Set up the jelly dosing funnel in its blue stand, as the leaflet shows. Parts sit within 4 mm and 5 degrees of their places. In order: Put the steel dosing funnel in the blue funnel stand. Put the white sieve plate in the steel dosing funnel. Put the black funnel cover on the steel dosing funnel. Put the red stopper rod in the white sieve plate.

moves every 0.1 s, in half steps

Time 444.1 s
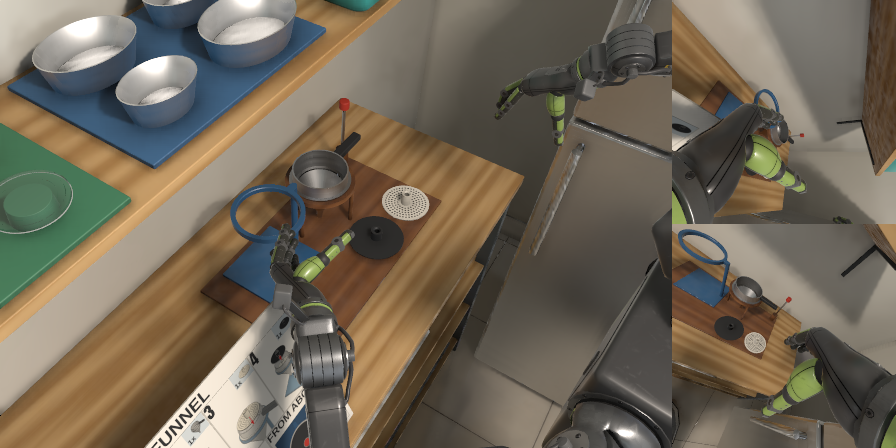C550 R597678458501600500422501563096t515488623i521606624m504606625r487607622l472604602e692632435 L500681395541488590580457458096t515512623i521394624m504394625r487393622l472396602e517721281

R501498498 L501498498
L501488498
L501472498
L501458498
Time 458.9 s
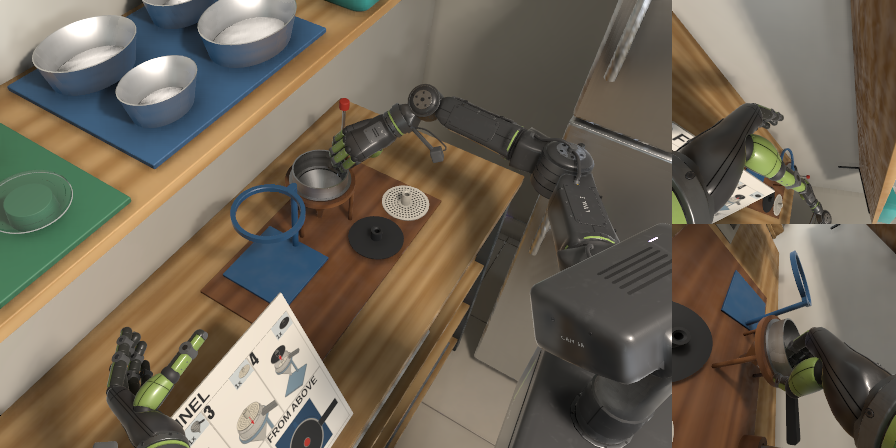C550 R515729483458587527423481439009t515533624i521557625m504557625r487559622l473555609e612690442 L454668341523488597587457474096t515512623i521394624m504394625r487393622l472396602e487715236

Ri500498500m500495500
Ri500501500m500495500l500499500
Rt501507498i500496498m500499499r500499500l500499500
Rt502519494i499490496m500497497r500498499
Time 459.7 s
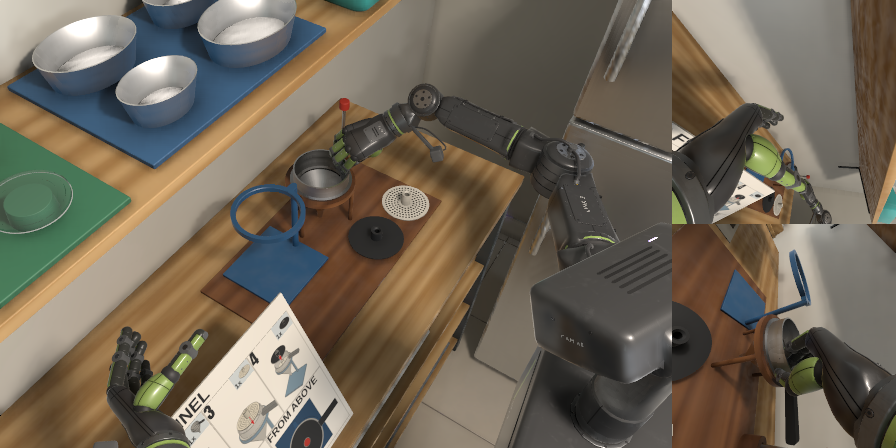C550 R515729483458587527423482439000t517540622i524553625m505553625r488557621l472552609e611690442 L454668341523488597587457474096t515512623i521394624m504394625r487393622l472396602e487715236

hold
Rt503527487i500480491m500489495r500496499
hold
hold
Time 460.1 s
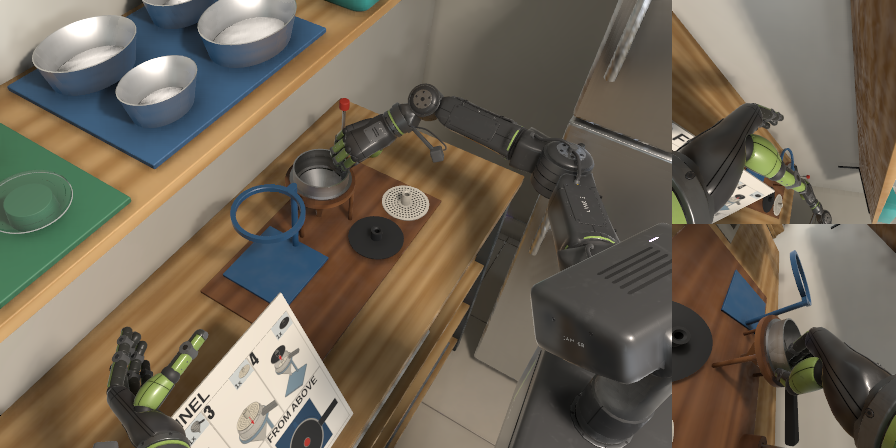C550 R516729483458587527423482439000t516540622i520553625m505553625r488556621l472550609e612690442 L454668341523488597587457474096t515512623i521394624m504394625r487393622l472396602e487715236

R502484496499502502500
R502468496499504502500
R503448495499504502500
R504442493500506500500
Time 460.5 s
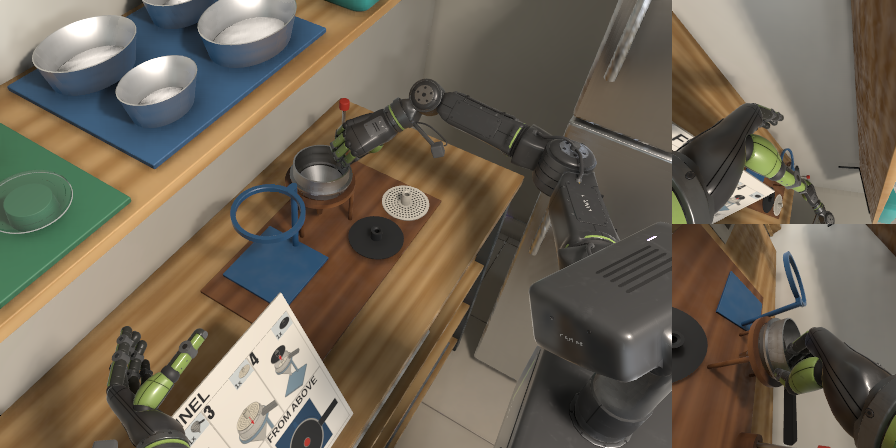C550 R516724483459587527421481441000t517540623i521553625m505552625r488556621l472550609e613689442 L454668341523488597587457474096t515512623i521394624m504394625r487393622l472396602e487715236

R502450492
R501462494501502503500
hold
R501490498
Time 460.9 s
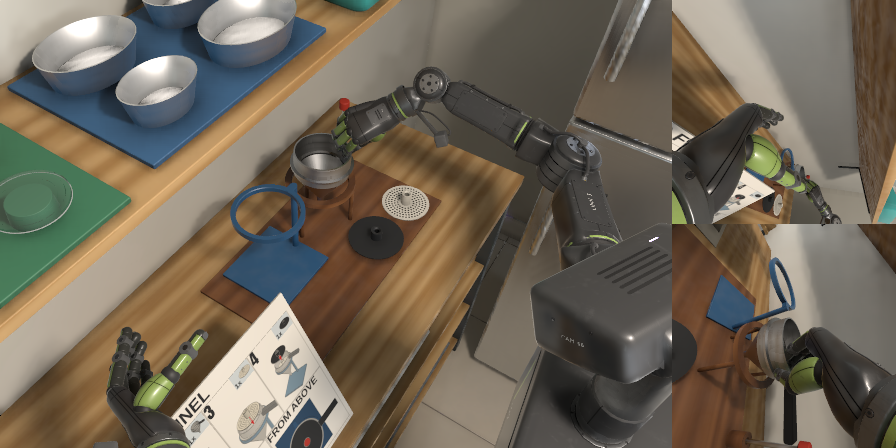C550 R516717482459587528420481443000t517540623i521553625m505552625r488556621l472550609e614687442 L454668341523488597587457474096t515512623i521394624m504394625r487393622l472396602e487715236

hold
hold
hold
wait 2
R501494494
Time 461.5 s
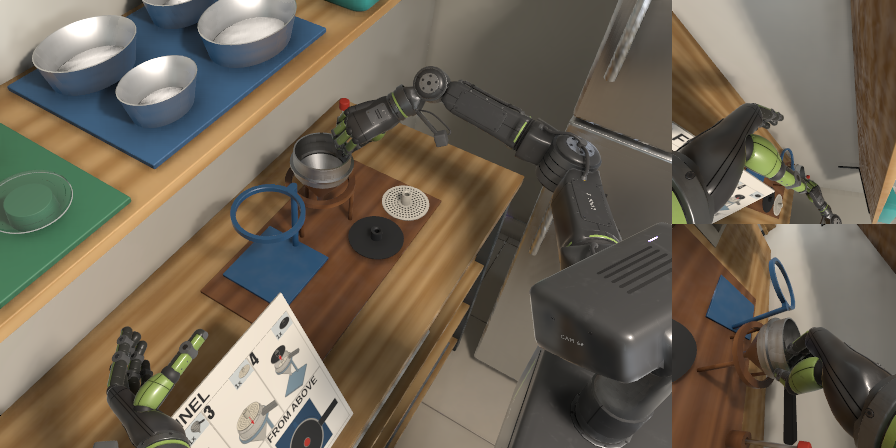C550 R516717482459587528420481443000t517540623i521552625m505552625r488556621l472550609e613687442 L454668341523488597587457474096t515512623i521394624m504394625r487393622l472396602e487715236

hold
hold
hold
R500476491502508501500
R500454484502518501500
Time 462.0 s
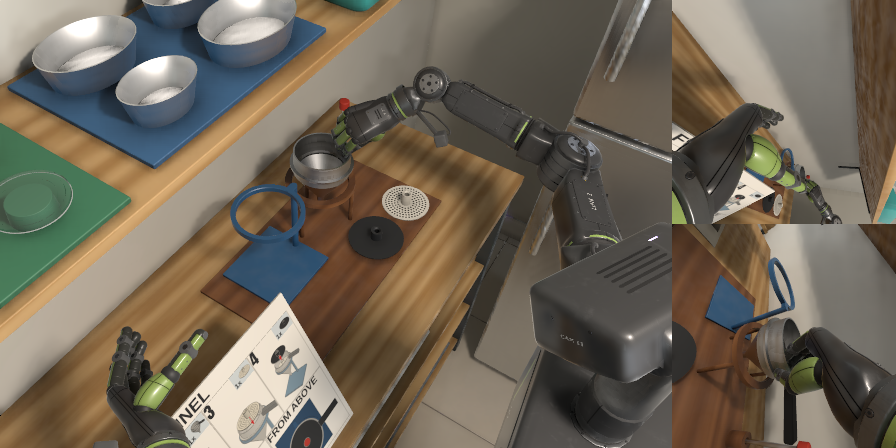C550 R516715482460587530419482444000t517540623i521552625m505552625r488556621l472550609e614686442 L454668341523488597587457475096t515512623i521394624m504394625r487393622l472396602e487715236

R500430475504526502500
R501414469504532502500
R497406462504534502500e513472500
R491410457504534502500e498476499
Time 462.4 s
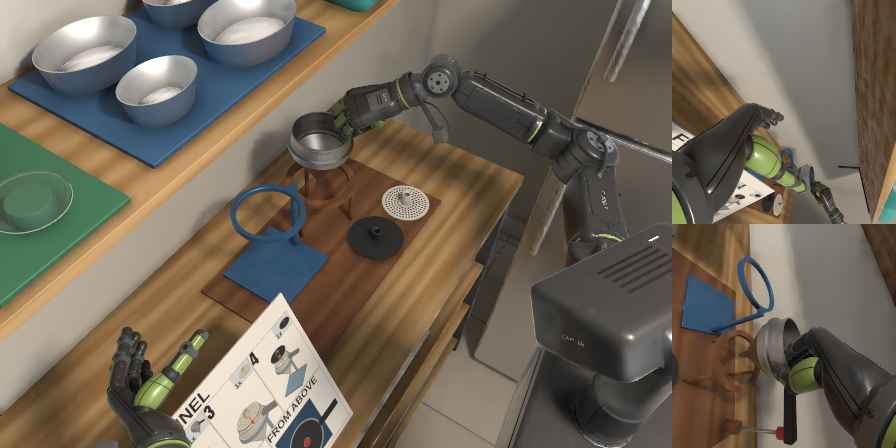C550 R516699476468586540409483463000t517540623i521552625m505552625r488556621l472550609e619681441 L454668341523488597587457474096t515512623i521394624m504394625r487393622l472396602e487715236

R481418442503536504500e486480501
R474424429503536504500e470482505
R469430422502534505500t501527486r500496498l501499500e453482507
R464438415502532505500e440478506
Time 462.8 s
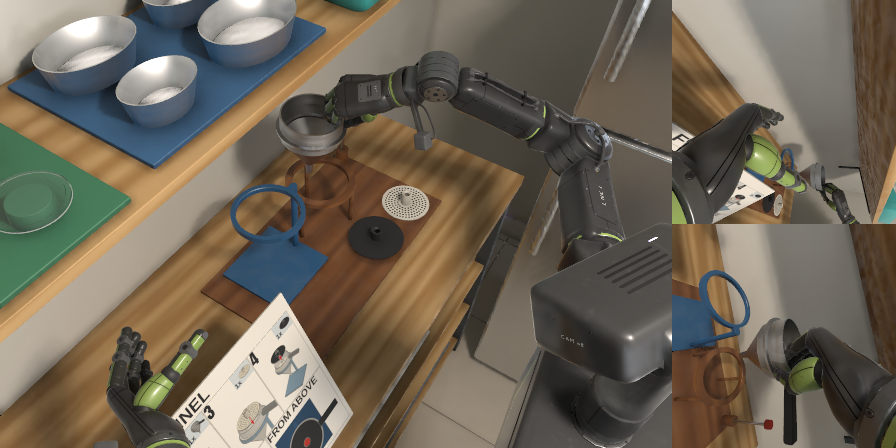C550 R511683463478584549402481488000t517540623i521552625m505552625r488556621l472550609e613677442 L454668341523488597587457474096t515512623i521394624m504394625r487393622l472396602e487715236

R459452412502532505500
R454468407500532504500
R451486406500532504500
R450498407500532504500
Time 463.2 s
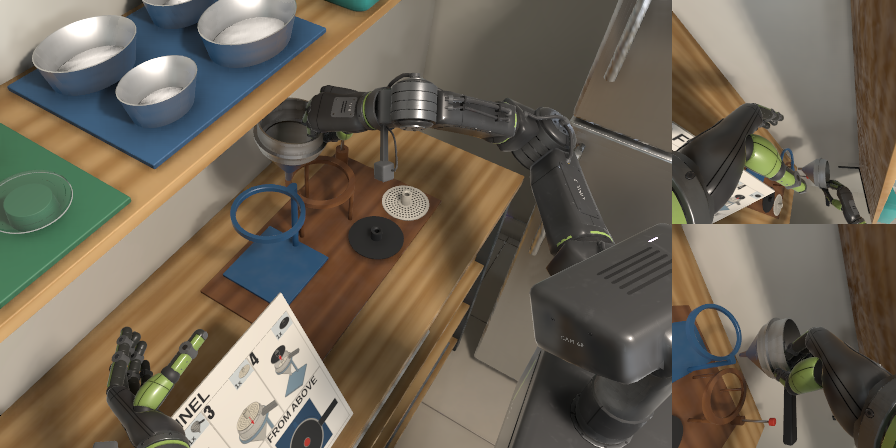C550 R501676444488584554403478512000t517540623i521552625m505552625r488556621l473549609e595672442 L454668341523488597587457474096t515512623i521394624m504394625r487393622l472396602e487715236

R455512419498532504500
R460526435497534501500e405486474
R469538456496536498500e419492473
R477546472496536498500e430504474
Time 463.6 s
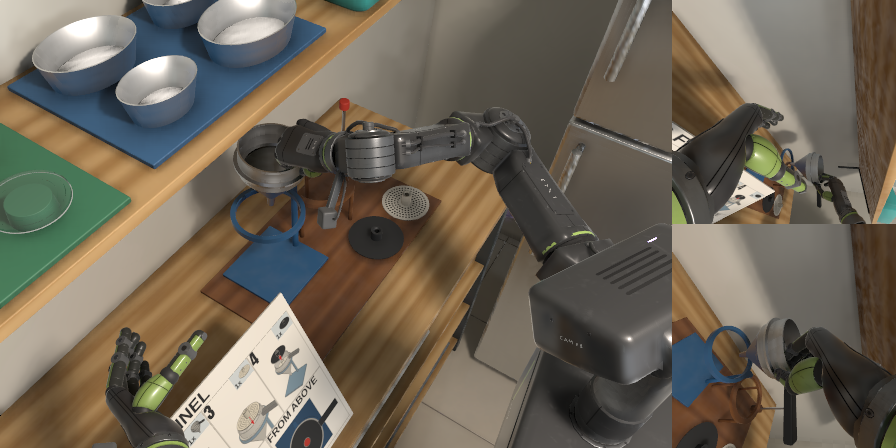C550 R493682429501585553409478537000t517540623i521552625m505552625r488556621l473549609e574669437 L453668341523488597587457474096t515512623i521394624m504394625r487393622l472396602e487715236

R479550480496536498500e434510471
R478546482496536498500e436506468
R479540484497534496500e441500466
R480530487497534496500e446488465
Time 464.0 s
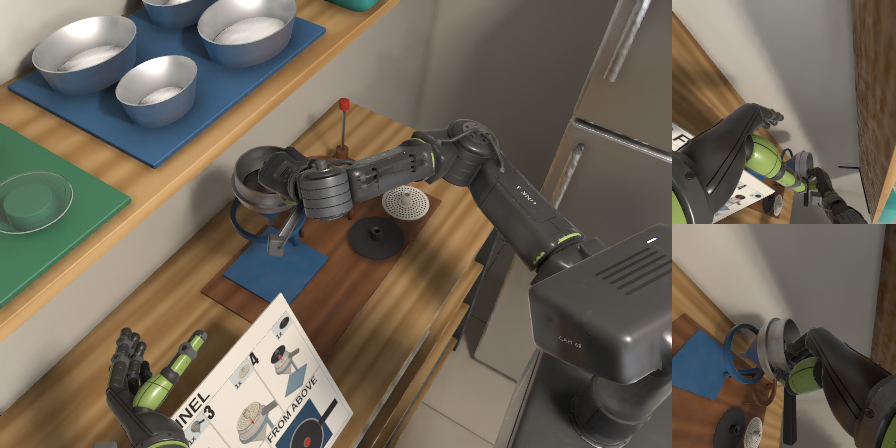C550 R488693425517586548422482560000t517540623i521552625m505552625r488556621l473549609e561670430 L453668341523488597587457475096t515512623i521394624m504394625r487393622l472396602e487715236

R481522490496534498500e450480462
R484516492498530499500e459484467
R489510494501522498500e466486470
R495506497500516500500e477488479
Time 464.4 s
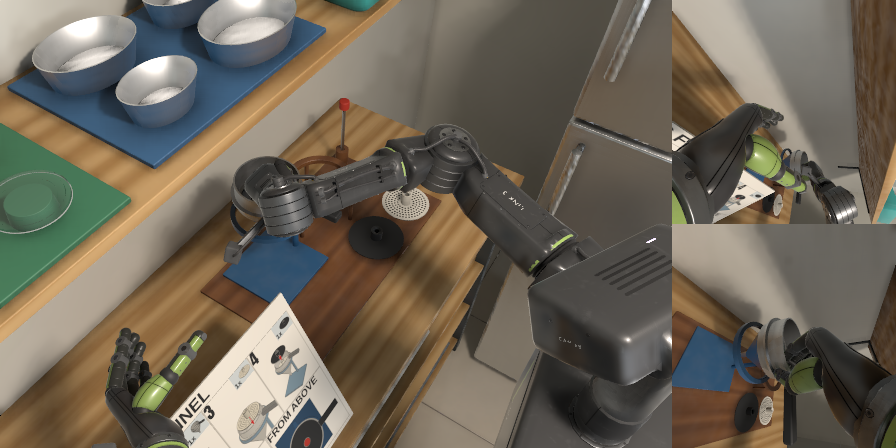C550 R484698423529586541437485576000t517540623i521552625m505552625r488556621l473549609e552667423 L453668341523488597587457474096t515512623i521394624m504394625r487393622l472396602e487715236

R500500500500508500500
hold
hold
hold
hold
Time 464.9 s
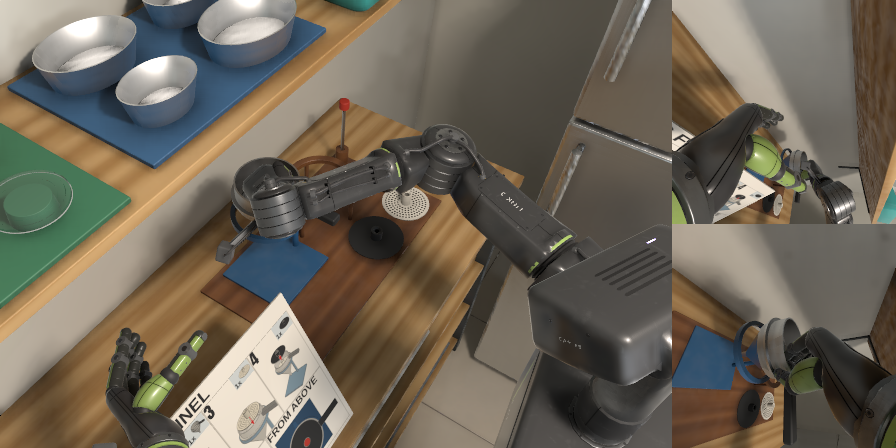C550 R484698423531586540440485579000t517540623i521552625m505552625r488556621l473549609e551666422 L453668341523488597587457474096t515512623i521394624m504394625r487393622l472396602e487715236

hold
hold
R504498502
R504498505
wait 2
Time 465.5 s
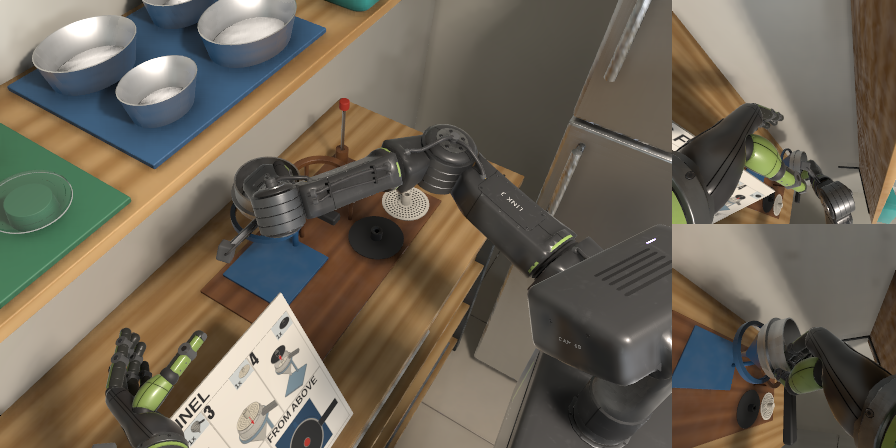C550 R484698424531586540440485579000t517540623i521552625m505552625r488556621l473549609e552666422 L453668341523488597587457474096t515512623i521394624m504394625r487393622l472396602e487715236

Rt500527486m499491495
R503498499
R501512498e498500499
R499528497m502492496r501497499e497494496
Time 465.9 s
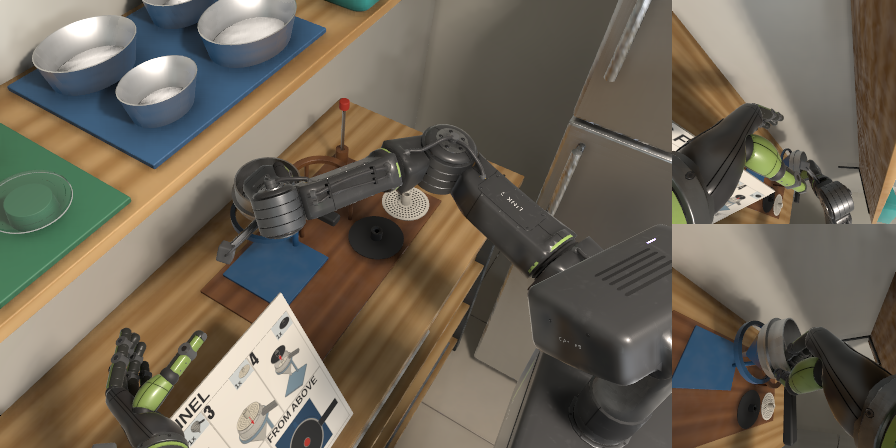C550 R484700424531586540440485579000t517540623i521552625m503552625r487555621l473549609e552666422 L453668341523488597587457474096t515512623i521394624m504394625r487393622l472396602e487715236

R498532499501498498500e497496496
R501526498e498504499
R501522498e498502499
R503522499t499527487m500491495e496496495
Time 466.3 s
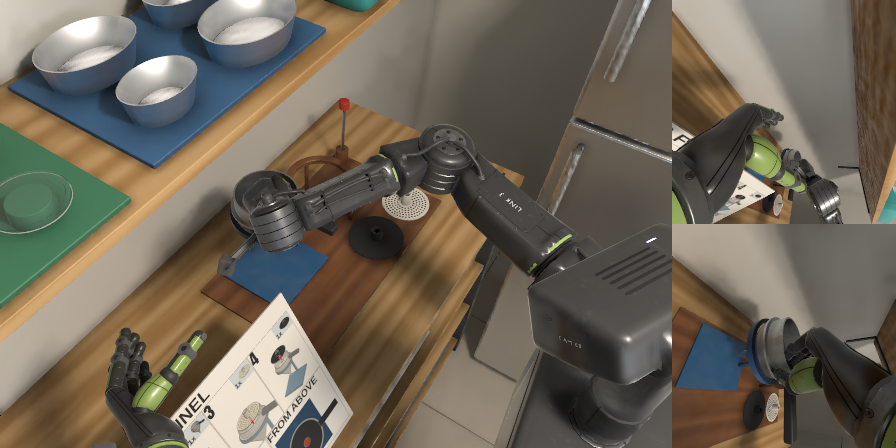C550 R484707424531586540439486578000t517540623i521552625m505552626r488556621l473549609e551666422 L453668341523488597587457474096t515512623i521394624m504394625r487393622l472396602e487715236

R503520499e497498496
R503518499e498502499
R503510499e498500499
Re500500500
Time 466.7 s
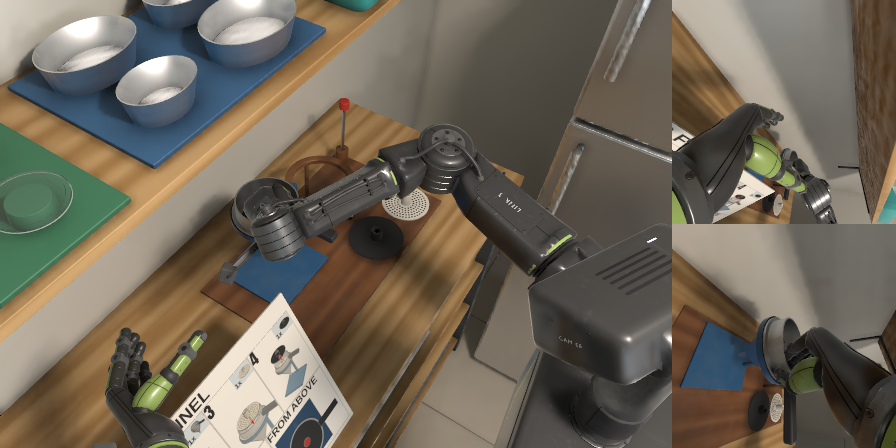C550 R484711424531586540439485578000t516540623i521552625m505552625r488556621l473549609e551666422 L453668341523488597587457474096t515512623i521394624m504394625r487393622l472396602e487715236

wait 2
R502500501t499517493i499488495m500494497r500498499
Rt500503499i500498499m500499499r500499500
Rt500498500i500502500m500502500r500502500l500502500
R502498501t500497500i500504500m500504500r500504500l500504500
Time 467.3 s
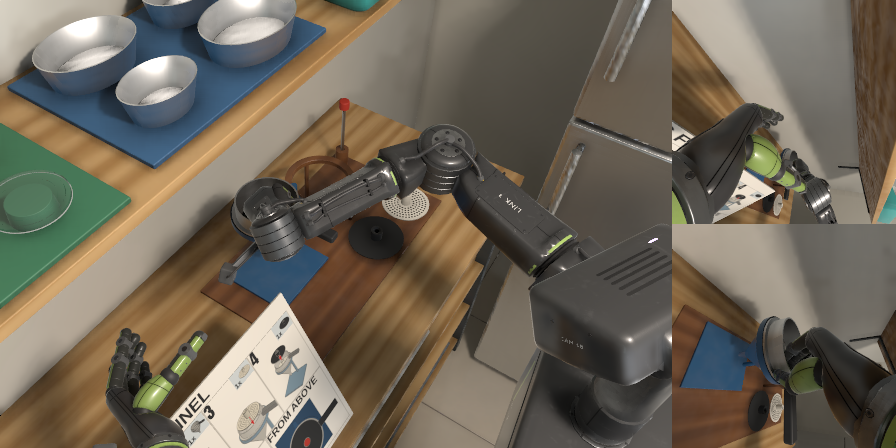C550 R484711424531586540439485578000t517538623i522554625m504553626r488557621l473549609e551666422 L454668341523488597587457474096t515512623i521394624m504394625r487393622l472396602e487715236

Rt499492500i500509500m500508500r500505500l500509500
Rt499486501i500514500m500513500r500510500l500518500
R504498500t499489501i499511500
Rt499495501i499505500l500510500
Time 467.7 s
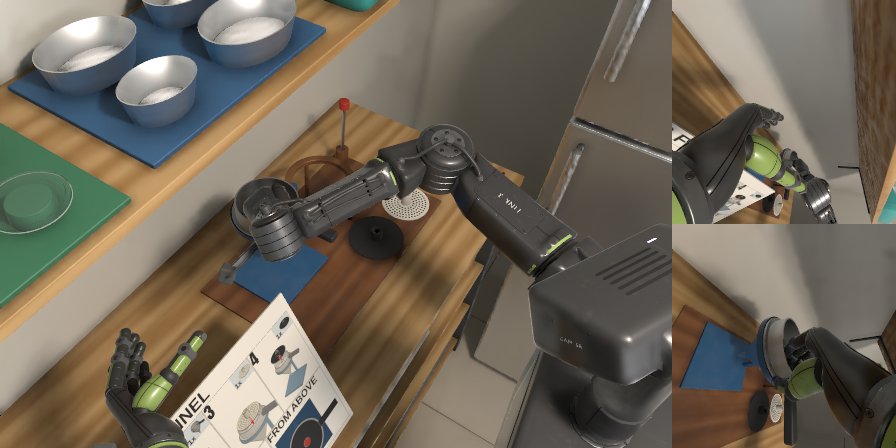C550 R484711424531586540439485578025t516526624i521566625m504565625r488566621l473566609e551666422 L453668341523488597587457474096t515512623i521394624m504394625r487393622l472396602e487715236

Rl500504500
Rr499501500
hold
hold
R502494501
